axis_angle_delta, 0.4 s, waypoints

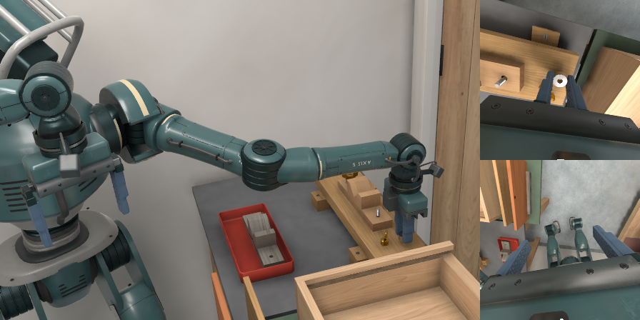R 416 -26 427, 0 0 -100, 0 -100 0, 110. L 448 632 94, 0 0 -100, 93 -36 -1, 23. Base. Camera 1158 -198 882, -75 46 -47, 56 82 -11

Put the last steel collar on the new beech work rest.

right position: 0.0 0.0 0.0
left position: -1.6 0.2 5.4; rotation: 0.00 0.00 1.00 18.1; gripper: 0.0
base: 0.0 0.0 0.0
